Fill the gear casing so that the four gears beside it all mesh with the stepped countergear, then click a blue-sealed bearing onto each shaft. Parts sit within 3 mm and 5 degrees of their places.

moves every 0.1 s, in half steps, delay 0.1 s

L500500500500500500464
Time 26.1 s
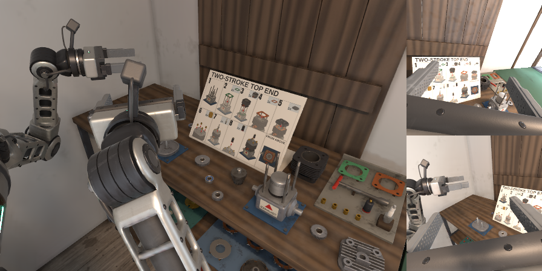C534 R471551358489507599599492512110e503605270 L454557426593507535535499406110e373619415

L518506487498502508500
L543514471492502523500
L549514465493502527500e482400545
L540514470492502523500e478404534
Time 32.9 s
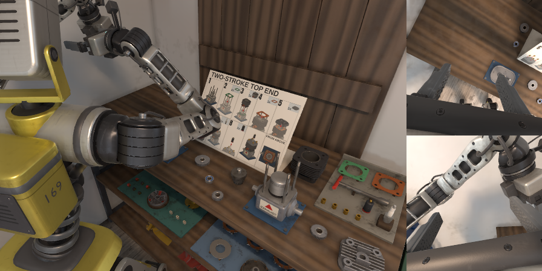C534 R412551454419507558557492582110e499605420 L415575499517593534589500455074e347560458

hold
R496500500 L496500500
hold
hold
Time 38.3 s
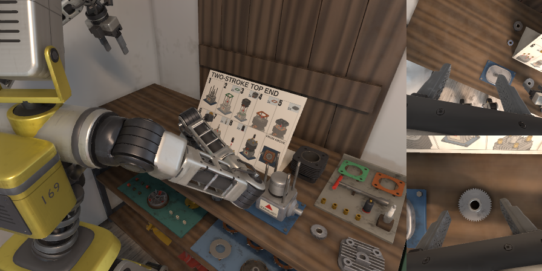C534 R494662450514594530590500457081e523625373 L417575499518593534589500453074e349561460

R505528509500498500500
R503524510
R501514506
R501504502
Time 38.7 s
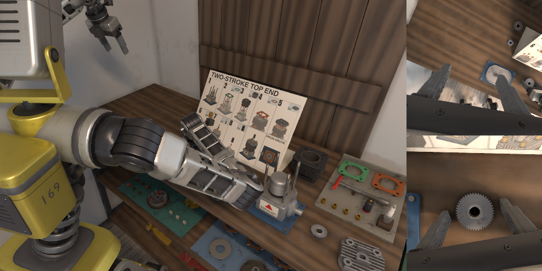C534 R495667452514594530591500458081e522626372 L417575499518593534589500453074e349561460

hold
R500498500500500500460
R500500500500500500460
R500500500500500500460
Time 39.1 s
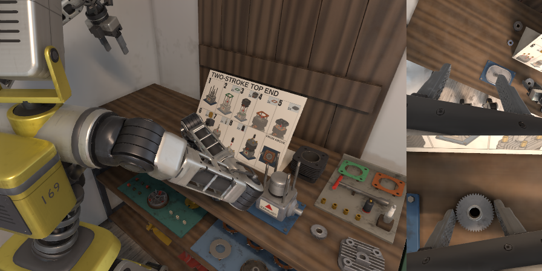C534 R495667452514594530591500458055e522626372 L417575499518593534589500453074e349561460

R500500500500500500490
R500500500500500500490
R500500500500500500490
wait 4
R483468507500496500500
R464438514500490500500
R440430523500482500500
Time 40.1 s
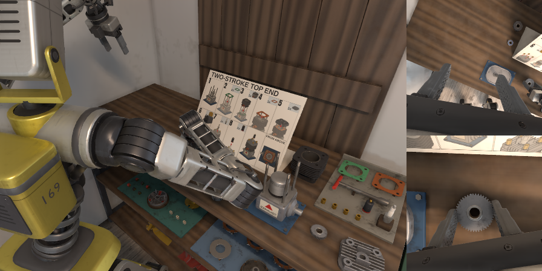C534 R492660453513594531592500461055e521625377 L418575499518593534589500453074e349561460

R420438533500476500500e480484574
R413442537500472500500e479470584
R412442535500472500500e479460584
R410444536500470500500e471462581
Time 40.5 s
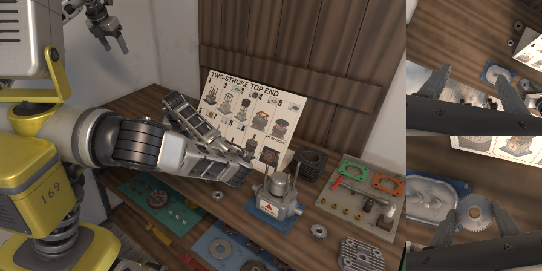C534 R475649460508594532598500478055e518622390 L417575499518593534589500453074e349560460

R412446539500470500500e467456579
R415456545501470502500e459460572
R421472550501472502500
R442510552501478502500
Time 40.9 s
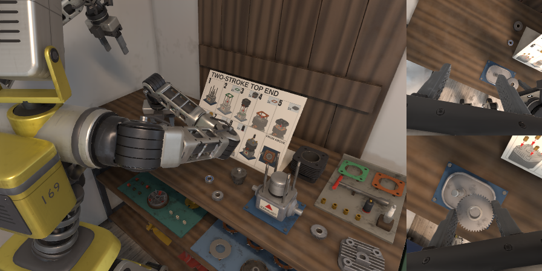C534 R456638470500594533600500501055e510613407 L417575499518593534589500453074e349561460

R467540547500484500500
R488534528500490500500
R498512508
hold
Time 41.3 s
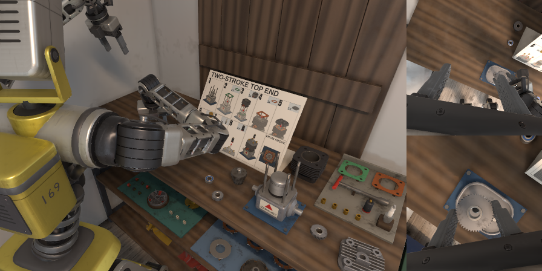C534 R449644478496595532599500512055e503612413 L418575499518593534589500453074e349561460

hold
R501510502
R502520503
R501522502
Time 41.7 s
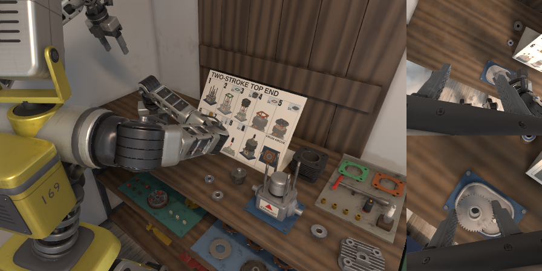C534 R450646478496594533599500512055e503613413 L418575499518593534589500453074e349561460

R500520500
R500520500
R500520500
R502512499
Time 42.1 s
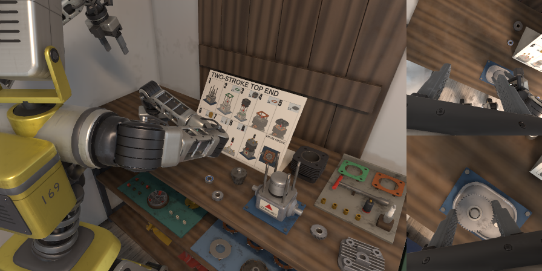C534 R450651478496594533599500512055e502615412 L417575499518593534589500453074e349561460

hold
hold
R500524500
R498550501
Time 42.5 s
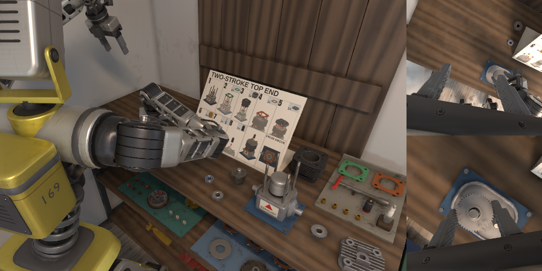C534 R450654478496594533599500512055e502616411 L417575499518593534589500453074e349561460

R500550500
R500534500
R500518500
R500506500501500502510
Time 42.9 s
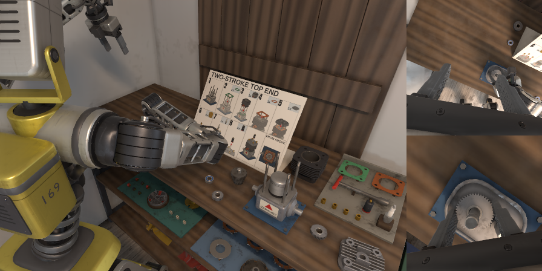C534 R450662478496594533599500512055e502619409 L417575499518593534589500453074e349561460

R500500500500500500508
hold
hold
R500496500
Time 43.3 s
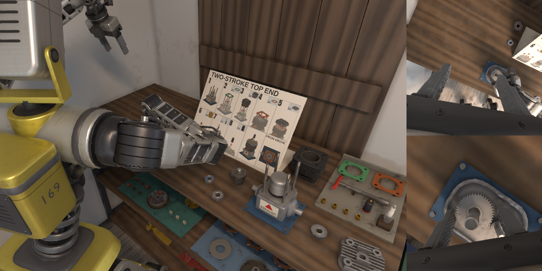C534 R450662478496594533599500512063e502619409 L417575499518593534589500453074e349561460

R500466500
R499430498501500502503
R501412490501498502500
R503408477500496500500
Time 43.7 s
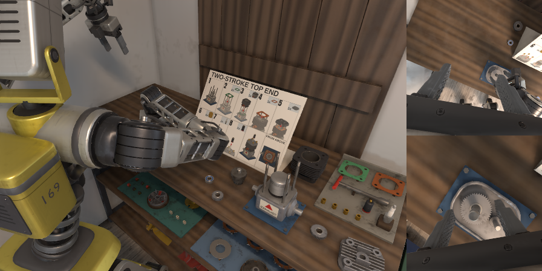C534 R450652478496594533599500512067e503616411 L417575499518593534589500453074e349561460

R503414457502492499500
R502424436502488499500
R505428428500486500500e537470488
R511432427500484500500e549448485
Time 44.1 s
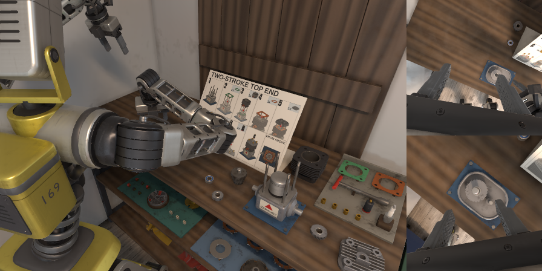C534 R450631465493594534598500521066e510608410 L418575499518593534588500453074e349561460

R522442423500482500500e562444471
R535458420501480502500e563466452
R548484431501482502500e561486434
R551506445500486500500
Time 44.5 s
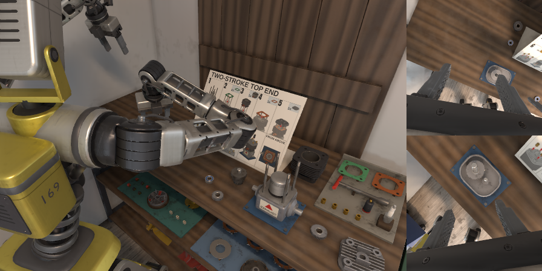C534 R458622448488593535594500534066e523600400 L417575499518593534589500453074e349561460

R533508469500492500500
R511504491
hold
hold
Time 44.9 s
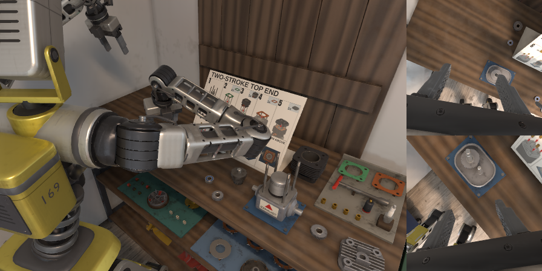C534 R462623444486593535593500537066e528600394 L417575499518593534589500453074e349561460

hold
B500500494
B501500485
B502500474
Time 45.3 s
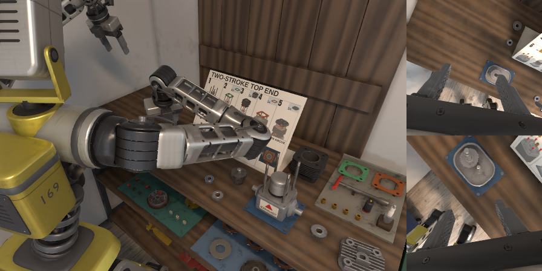C534 R463623443487593535594500535066e528600391 L420575499518593533588500452074e351561461

R502500499 L503500501 B502500463
B503500453
B503500445
R502500499 L502500499 B504500438
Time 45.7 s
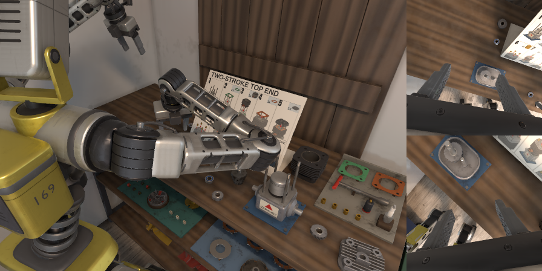C534 R475623436492593536598500522066e532600375 L440575497523593530580500440074e366560469

R502500499 L502500499 B504500433
B504499428
B504499425
B505500424
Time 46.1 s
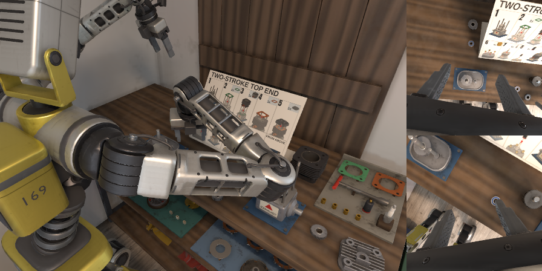C534 R491623421500593537600500500066e533600349 L470575488529593524565500424074e392560478

B505500424
L500500500 B504500426
B504500429
B504500434
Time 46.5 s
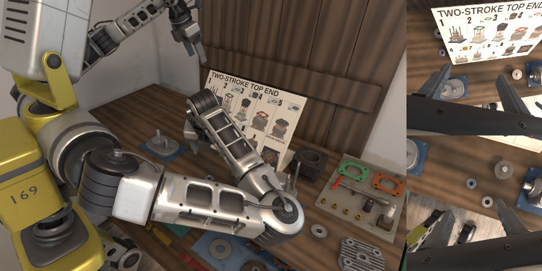C534 R503623402509593536597500477066e528600323 L499575473534593517545500411074e420560480

B504499441
B503499449
L498500501 B502500457
B502500467
